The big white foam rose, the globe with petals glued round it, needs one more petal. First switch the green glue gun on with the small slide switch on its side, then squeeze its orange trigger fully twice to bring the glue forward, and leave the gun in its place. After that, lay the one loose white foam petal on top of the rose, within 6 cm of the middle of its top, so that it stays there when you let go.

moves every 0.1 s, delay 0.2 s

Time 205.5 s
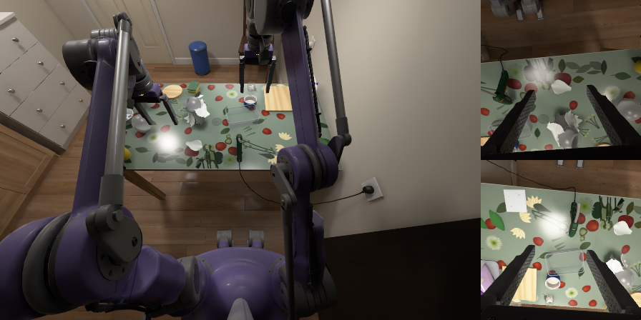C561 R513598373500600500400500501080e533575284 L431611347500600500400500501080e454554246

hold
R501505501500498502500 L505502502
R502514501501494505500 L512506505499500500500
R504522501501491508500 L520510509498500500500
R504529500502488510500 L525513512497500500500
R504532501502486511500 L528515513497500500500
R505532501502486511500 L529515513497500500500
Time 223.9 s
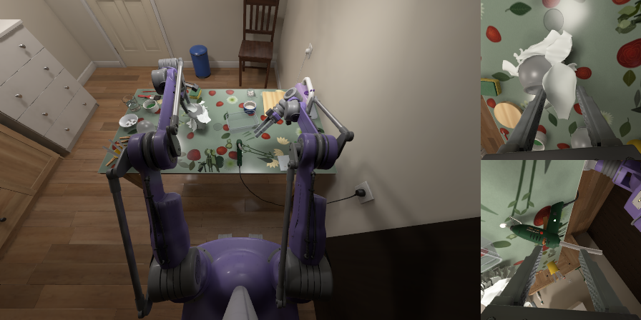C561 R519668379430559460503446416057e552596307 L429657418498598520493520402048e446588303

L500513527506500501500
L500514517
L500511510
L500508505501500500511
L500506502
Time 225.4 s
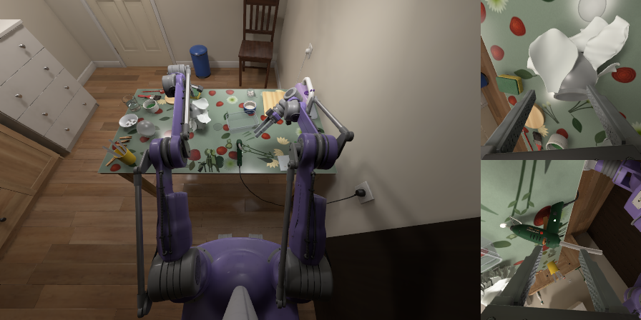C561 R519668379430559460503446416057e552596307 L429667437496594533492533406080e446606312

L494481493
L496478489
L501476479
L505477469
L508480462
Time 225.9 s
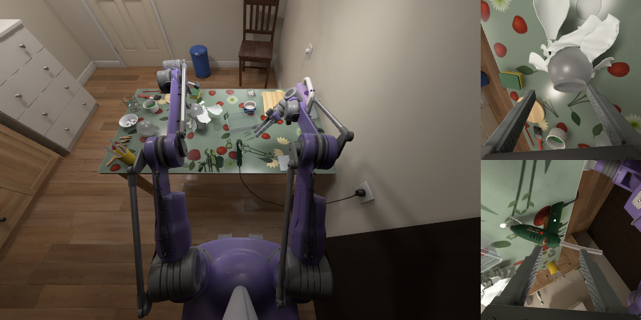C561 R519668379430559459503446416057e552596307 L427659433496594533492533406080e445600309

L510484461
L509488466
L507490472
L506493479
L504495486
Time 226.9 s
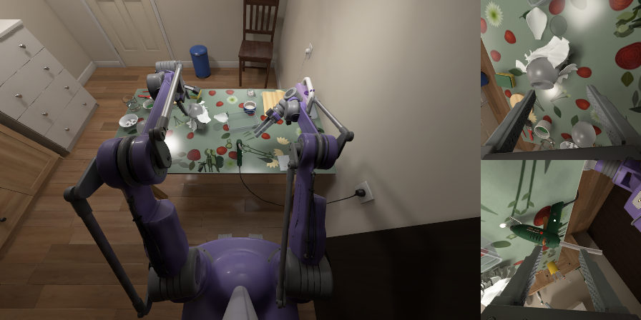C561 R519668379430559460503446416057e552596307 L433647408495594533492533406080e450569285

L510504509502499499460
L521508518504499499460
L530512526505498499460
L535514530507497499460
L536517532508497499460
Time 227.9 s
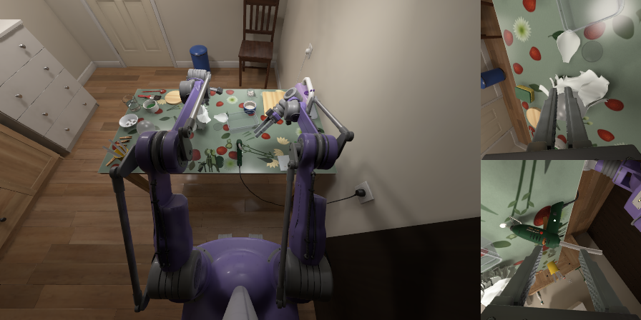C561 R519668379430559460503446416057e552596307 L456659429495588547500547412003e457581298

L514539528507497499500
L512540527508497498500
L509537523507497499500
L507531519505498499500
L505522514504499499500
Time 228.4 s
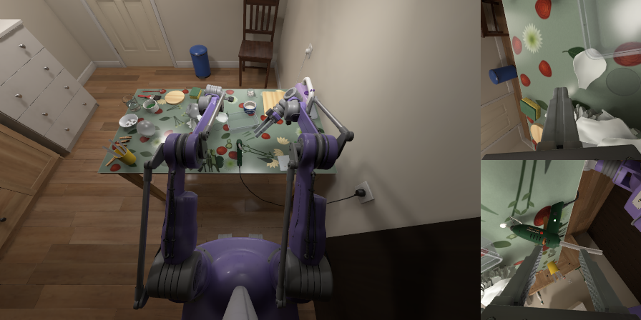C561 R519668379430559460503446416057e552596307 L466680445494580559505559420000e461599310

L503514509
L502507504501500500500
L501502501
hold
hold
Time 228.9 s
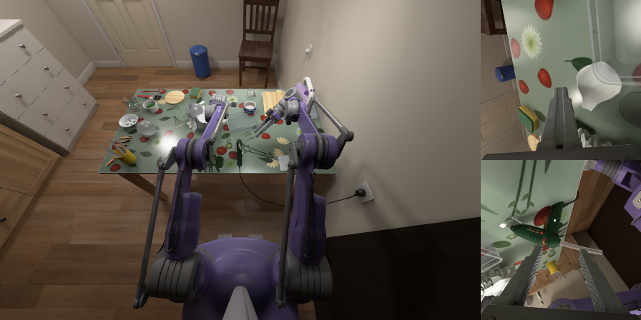C561 R519668379430559460503446416057e552596307 L469691452494577564508564424000e463611314

L495513505
L490525510499500500500
L492526513
L496520513499500500500
L499511503499500500500
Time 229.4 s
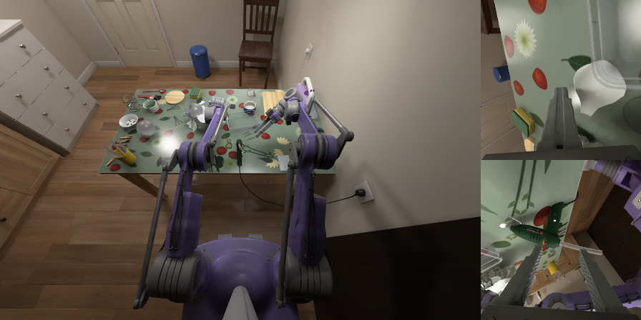C561 R519668379430559460503446416057e552596307 L466698455494577563508564423000e462617316

L500503493498500500500
L500500489498500499500
L500501489498500499500
L499501492
L500499496
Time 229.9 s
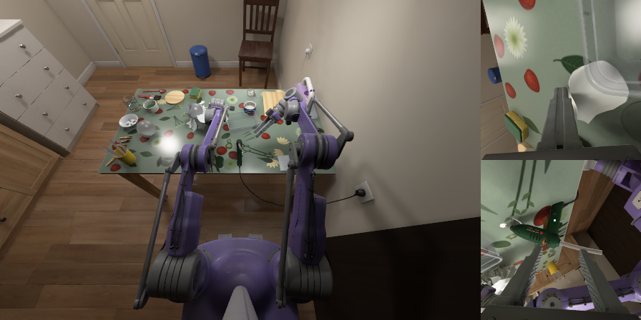C561 R519668379430559460503446416057e552596307 L466702454494579561508561421000e462623318

L500495499
L501491499499500500540
L502485494494502500540
L504481488489505500540
L506480481487506500540
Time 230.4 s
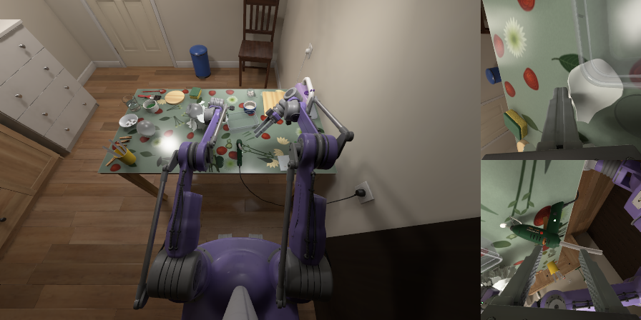C561 R519668379430559460503446416057e552596307 L466700452495581559508559420000e462618316

L509483476486506500540
L511490475486506500540
L510497478488506499540
L508502483491504499540
L505503488494502500540
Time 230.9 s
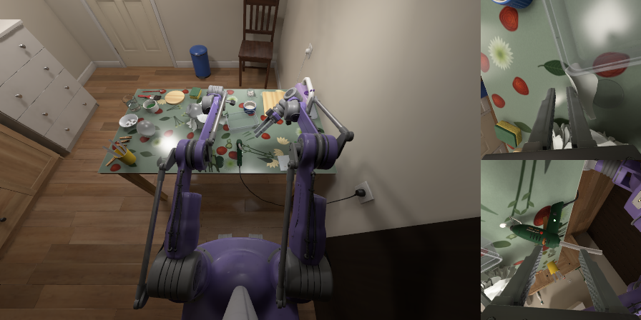C561 R519668379430559460503446416057e552596307 L470691440500593538498538407023e462613315

L503502494497501500529
L501501498499501500500
hold
hold
L502500498
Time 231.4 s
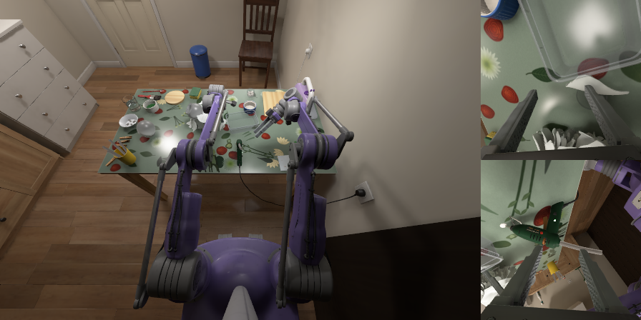C561 R519668379430559460503446416057e552596307 L472692436502595531495531405074e462613315

L504500495
L506500491
L507501488
L507501485
L506501483
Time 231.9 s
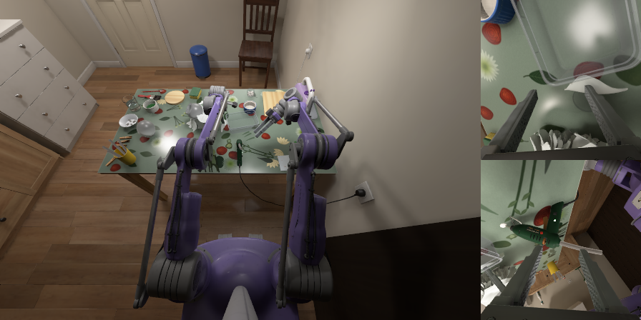C561 R519668379430559460503446416057e552596307 L474692433502595531495531405074e463609314

L505501484
L505500487
L503500491
L502500494
hold
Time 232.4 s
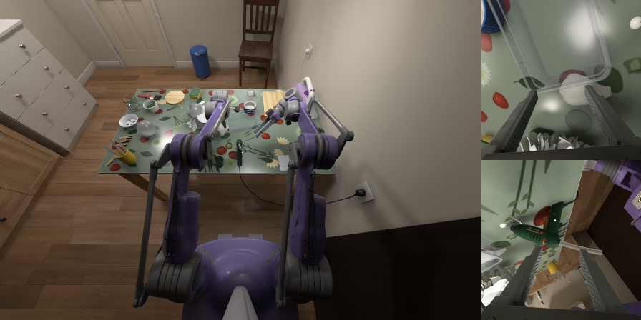C561 R519668379430559460503446416057e552596307 L477693425502595531495531405074e464599309

hold
hold
hold
L499497498500505501468
L498493497499511503500
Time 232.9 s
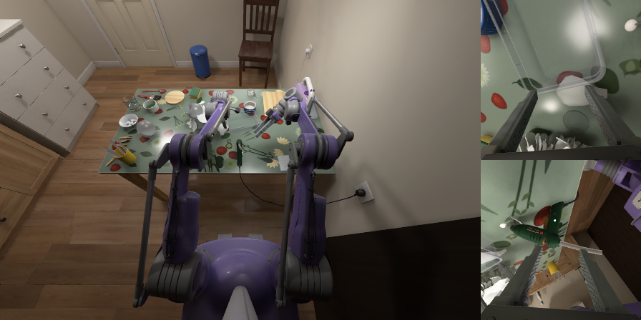C561 R519668379430559460503446416057e552596307 L477693424502595531495531405074e464598309

L497490496499514504500
L497489495500516505500
L497489494500517505500
L496490492500518505500
L496492491500518505500
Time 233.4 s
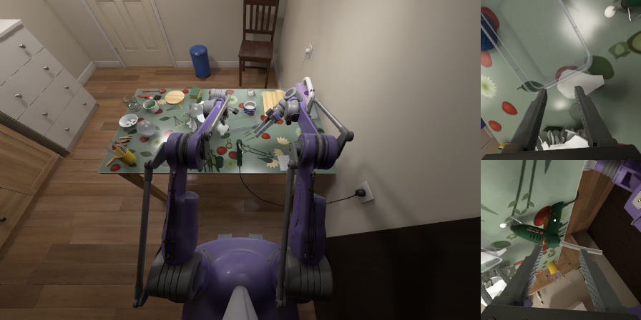C561 R519668379430559460503446416057e552596307 L476688422502595530471529409042e463595307

L496494490500517505500
L496496489500517505500
L496498488499517505500
L497500487499517504500
L497502487500517504500
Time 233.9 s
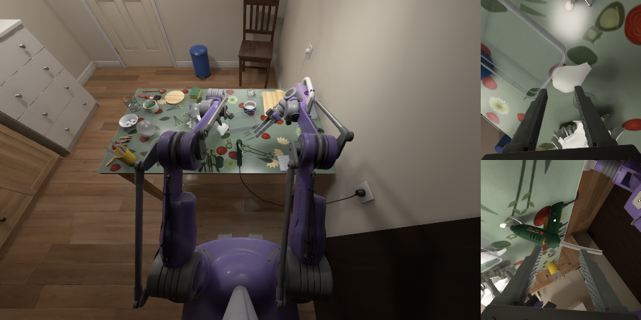C561 R519668379430559460503446416057e552596307 L474685416503596529439525424042e462588303

L497504488500517505500
L498505489499517505500
L498508490499518505500
L498510491500518505500
L498511494500517505500
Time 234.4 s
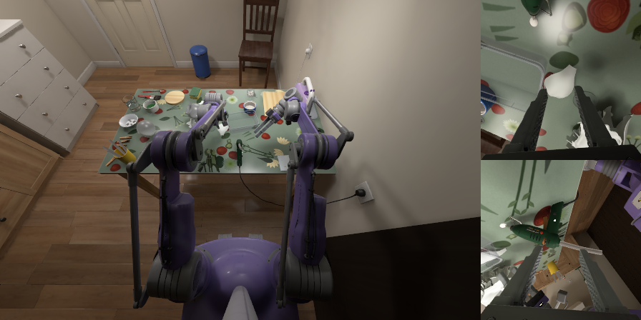C561 R519668379430559460503446416057e552596307 L473686410504596527416518448042e461584300

L498512497500517505500
L499513499499517505500
L500513500499517505500
L500511501500515504500
L500509502500512503500
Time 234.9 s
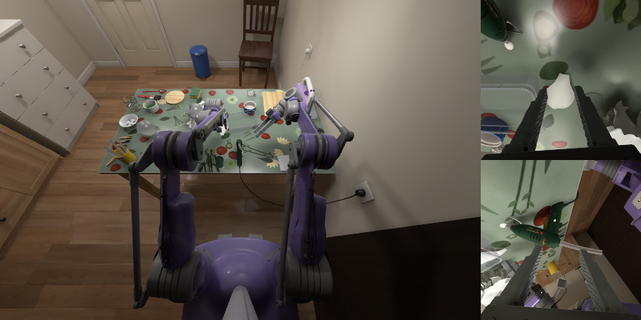C561 R519668379430559460503446416057e552596307 L472693408503597525403509479042e461585301

L500507501500509502500
L500505501500507502500
hold
L500501500
hold
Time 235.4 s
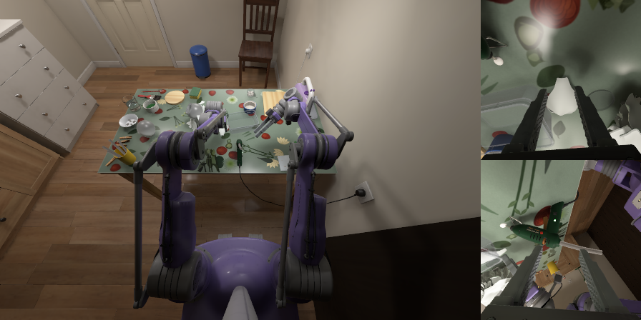C561 R519668379430559460503446416057e552596307 L472697408503597525400504498042e461588303

hold
L499506502495502502500
L498513505491504504500
L499517506493503503500
L499517504
L500514502
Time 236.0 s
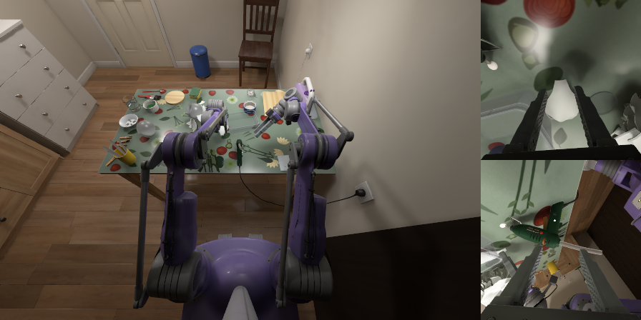C561 R519668379430559460503446416057e552596307 L471701409500599517400500502042e462594307

L500509501
hold
L500501500
L500500500500500500482
L500500500
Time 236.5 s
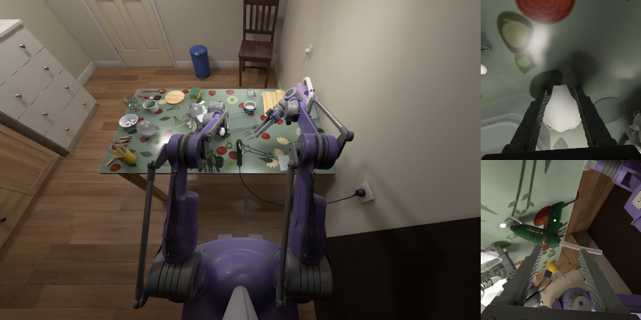C561 R519668379430559460503446416057e552596307 L471706410500599516400500502042e462599310

hold
hold
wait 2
L500500499
L500500498
L500499495
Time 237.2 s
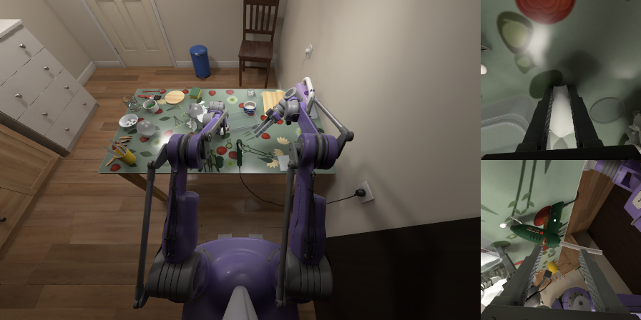C561 R519668379430559460503446416057e552596307 L471706410500599516400500502024e462599310

L501499489
L501499482
L501499475
L502500470
L502500470
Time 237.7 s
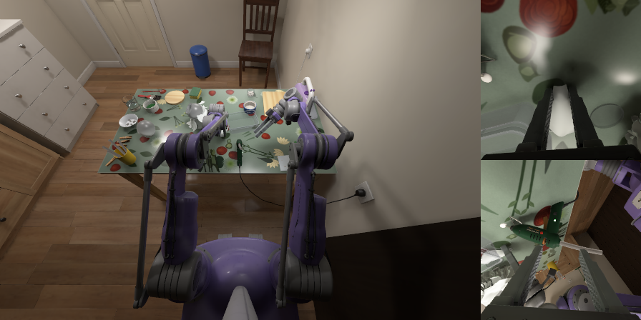C561 R519668379430559459503446416057e552596307 L471706405500599516400500502024e462595307

L501500473
L500501481
L500501489
L500501495
hold
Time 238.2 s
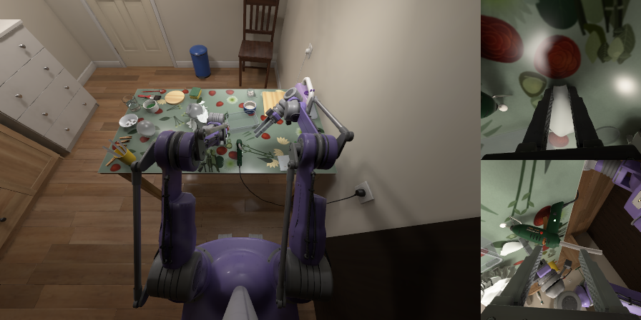C561 R519668379430559460503446416057e552596307 L472706391500599516400500502024e462585301

hold
hold
L500496500
L500491500
L499485499
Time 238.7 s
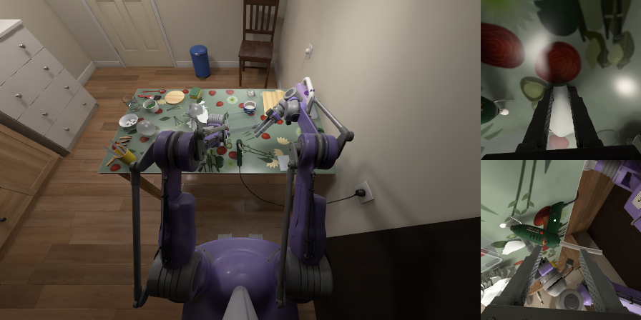C561 R519668379430559460503446416057e552596307 L472706390500599516400500502024e462585301

L498480499
L497478499
L497479499
L498484499
L499490500
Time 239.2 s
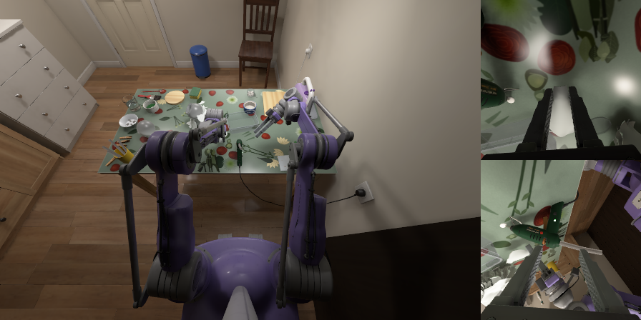C561 R519668379430559460503446416057e552596307 L471697389500599516400500502024e462580297

L499495500
hold
hold
hold
R497499505500503500500 L497492500500499500500
R494498510501506501500 L493482500500498500500
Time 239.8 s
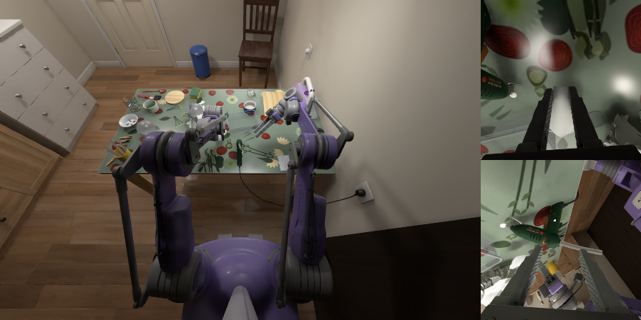C561 R519668379430559460503446416057e552596307 L470693389500599516400500502024e461577294

R491497515502508502500 L489473500500497500500
R490496518502509502500 L487467500500496500500
R489496519502510502500 L484463501500495500500
R489496519502510502500 L480463503500495500500
R488495519502510503500 L475467506501495500500
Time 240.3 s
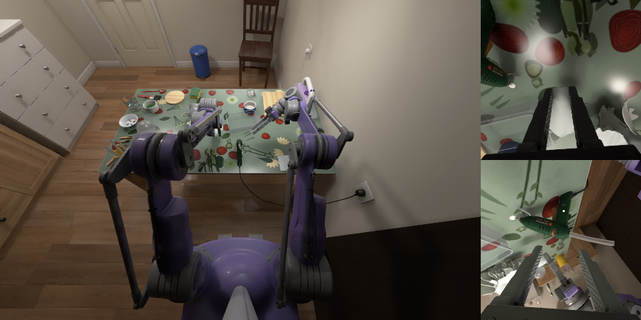C561 R515666386424558470493448415057e551596307 L465679389499599515400500496024e459571288

R488495520502510503500 L470472510501495500500
R489496520502510502500 L466481516500495500500
R490496519502510502500 L463491521500495500500
R489496519502510502500 L464498525500495500500
R489496520502510502500 L467502529500495500500
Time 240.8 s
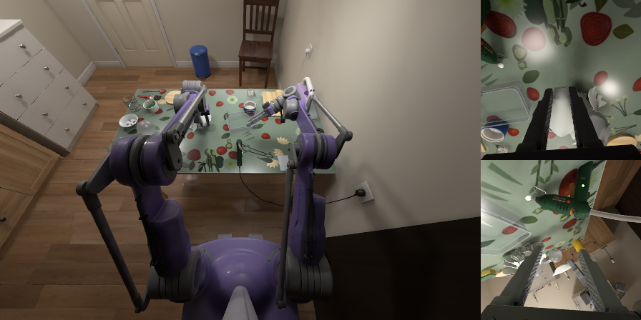C561 R510664396418556486481450416057e551596307 L451665394498599516401500488024e455570286

R490496520502510502500 L473504533500496500500
R491496519502510502500 L478505536
R492496516502509502500 L485505534501499501500
R493497512502507502500 L490504528
R495498508502505502500 L495502521
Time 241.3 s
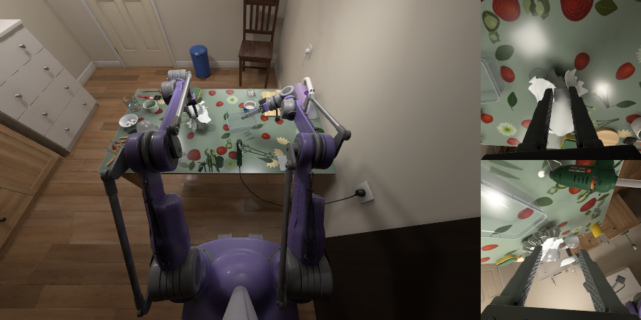C561 R504662406415553503467452419057e549595307 L435666411498599515402500480024e448584300

R497499506501503501500 L498502515
L499501508
hold
hold
hold
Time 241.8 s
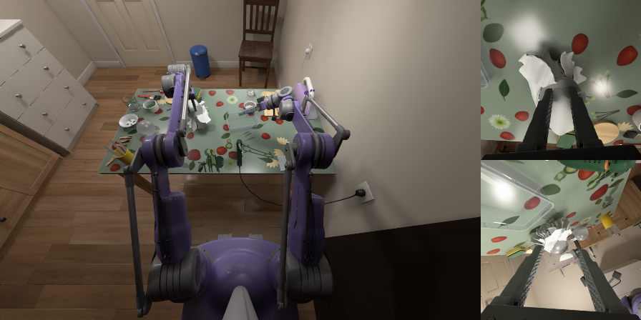C561 R502661411415551511461453421057e548594306 L432667421497599515402500480024e447597308

R500500500 L500504503
L499509506
L498511507
L498511507
L499509506
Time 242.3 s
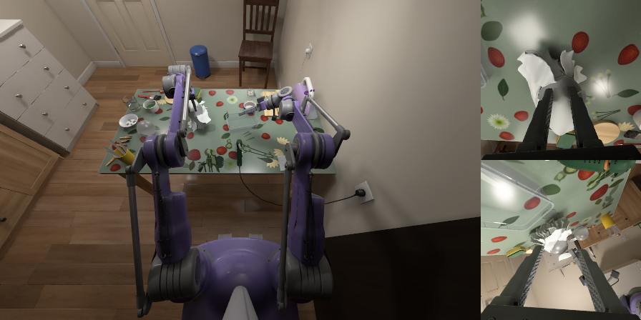C561 R502661411415551511461453421057e548594306 L432669423497599516402500480024e446600310

L500506504
L500503502
L500502501
hold
hold
